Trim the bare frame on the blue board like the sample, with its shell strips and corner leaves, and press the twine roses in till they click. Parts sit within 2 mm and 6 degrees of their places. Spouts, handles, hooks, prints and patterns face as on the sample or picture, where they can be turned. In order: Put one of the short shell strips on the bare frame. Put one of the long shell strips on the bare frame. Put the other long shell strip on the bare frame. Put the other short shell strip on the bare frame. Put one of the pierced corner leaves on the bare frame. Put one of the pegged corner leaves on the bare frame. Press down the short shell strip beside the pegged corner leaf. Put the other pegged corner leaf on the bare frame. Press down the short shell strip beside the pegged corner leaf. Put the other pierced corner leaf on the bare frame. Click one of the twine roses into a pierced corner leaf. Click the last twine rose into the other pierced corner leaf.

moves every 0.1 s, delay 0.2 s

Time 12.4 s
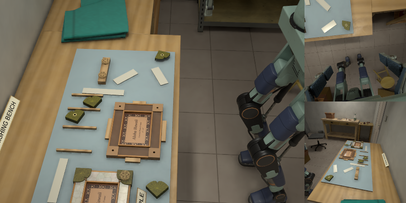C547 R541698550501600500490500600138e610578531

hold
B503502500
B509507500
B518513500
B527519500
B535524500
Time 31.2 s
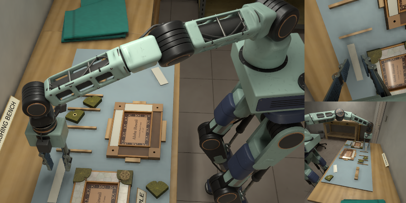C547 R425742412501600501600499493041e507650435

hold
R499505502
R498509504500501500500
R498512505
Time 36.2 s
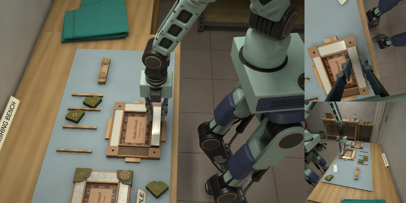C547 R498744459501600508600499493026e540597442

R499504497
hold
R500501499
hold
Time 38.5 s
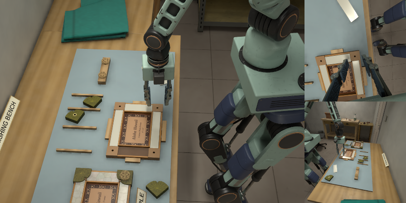C547 R500739478500600504600500510046e537591458

R504500549498487499500
R504500549499488500500
R504502545499490500500
R503505537499491499500
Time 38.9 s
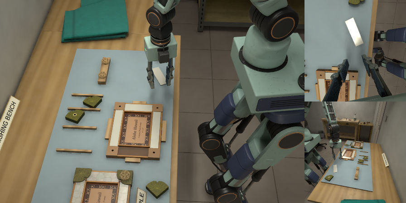C547 R502739497500600501596500526046e534590473

R502506525500494499500
R501506512500497500500
R501504503
R500502501
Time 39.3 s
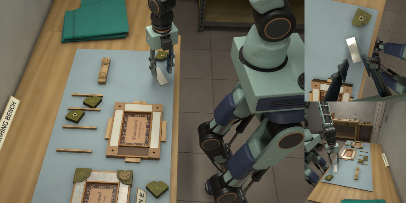C547 R503741511501600499593500537046e530591486

R500501500
hold
R500500500
R500503500
R500509500
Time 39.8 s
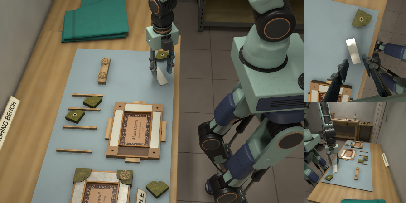C547 R503742511500600499593500538046e530592487

R500514500
R500515500501500500500
R500513500
R499509500
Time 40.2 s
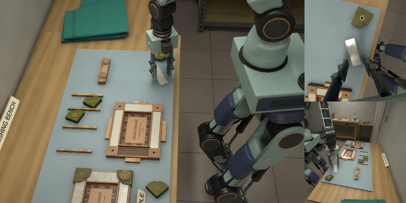C547 R503746511501600500593500538046e527594489

R500505500
hold
hold
hold
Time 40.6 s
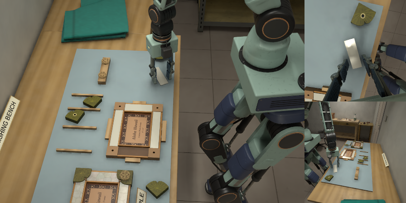C547 R503750511501600500593499538046e523597491

R500500500500500500480
hold
hold
hold
hold
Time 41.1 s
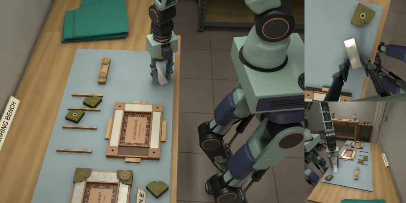C547 R503750511501600500593499538031e523597491

hold
R500497500500500500493
R500491500
R499483497500498500500
R498477492500496500500
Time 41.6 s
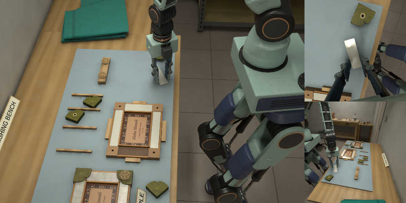C547 R503749511501600500593499538031e524596491

R497477481499493499504
R494482468499488498500
R491489459499484499500
R491496454498483499500
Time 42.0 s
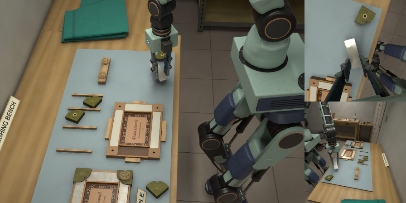C547 R502740507501600499590500543031e531591484

R491499452498482498500
R490500452498481498500
R490500452498482499500
R491500453498482499500
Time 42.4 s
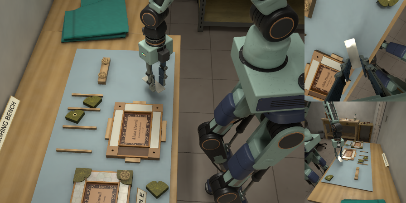C547 R498737488503600498576498565031e534590474

R491500452498482498500
R491500453498482498500
R491500453498482498500
R491500452498482498500
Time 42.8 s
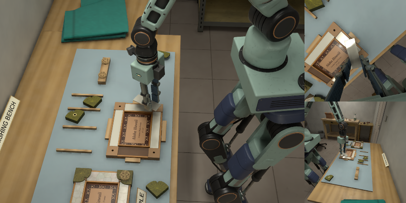C547 R493737464507600498552498586031e533593463

R490500453498482498500
R490501453499482499500
R492503457499483499500
R493507464499486499500
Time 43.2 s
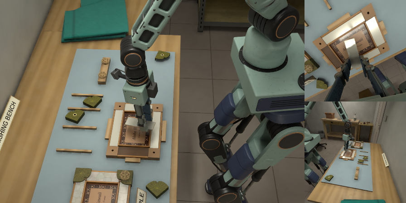C547 R489737446511599498529499596031e531596457

R495509475499490499500
R497509487
R499506495499499500500
hold
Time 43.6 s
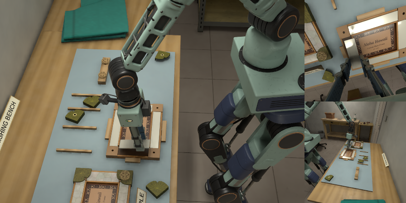C547 R485740430513599500508499600031e527602449

hold
hold
hold
R500504501
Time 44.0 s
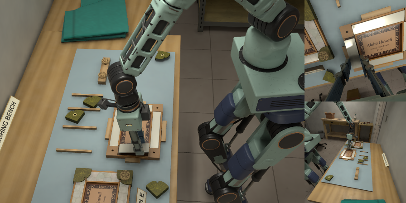C547 R485742429513599500507499600031e526603449

R499507502500500501500
R499506502
R499503502
R498503501
R497504501
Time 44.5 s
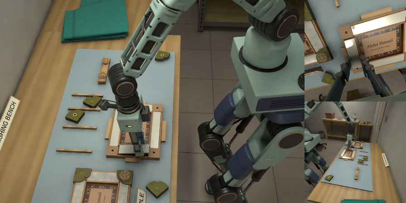C547 R485744429513599500506499600031e526604448

hold
R499501501
hold
hold
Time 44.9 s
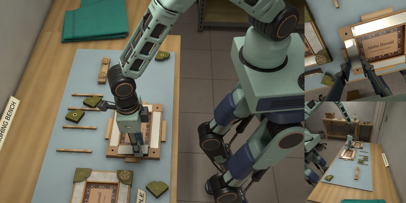C547 R484745430513599500506500600031e525605448

R499500501500500500510
hold
hold
hold
R501498499
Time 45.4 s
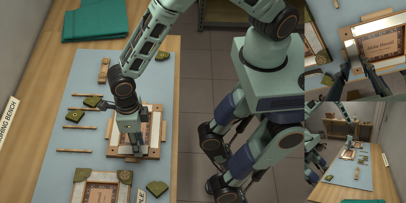C547 R484745430513599499507500600038e524605449

R501493499
R498488501500499500500
R493485504500496500500
R486488508500492501521
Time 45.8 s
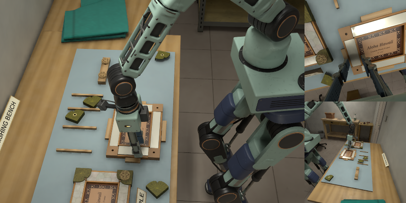C547 R484744430513599500506500600041e525604449

R480494513500488501500
R475499516500485501500
R471500517500483502500
R470500518500482502500
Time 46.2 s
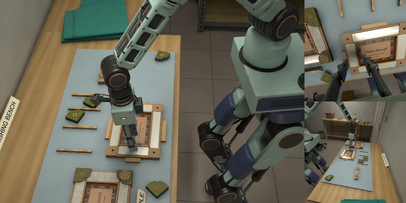C547 R478739433512599501495500600054e525603452

R471500518500482502500
R471501517499483502500
R470500517499483502500
R471500518499482502500
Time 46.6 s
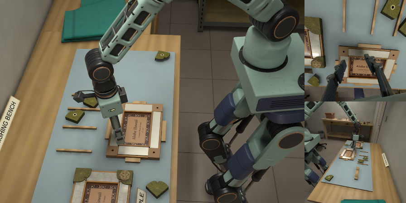C547 R466739441509600503469500595062e519607457

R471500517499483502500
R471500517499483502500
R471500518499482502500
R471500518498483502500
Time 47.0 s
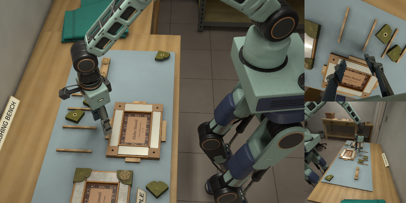C547 R453739449506600504445500583062e513611463

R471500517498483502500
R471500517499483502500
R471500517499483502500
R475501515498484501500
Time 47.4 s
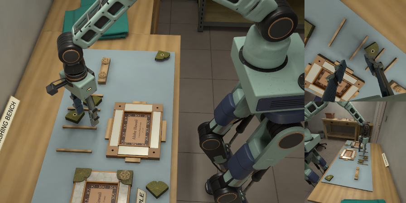C547 R440739457503600502424501565062e507616471

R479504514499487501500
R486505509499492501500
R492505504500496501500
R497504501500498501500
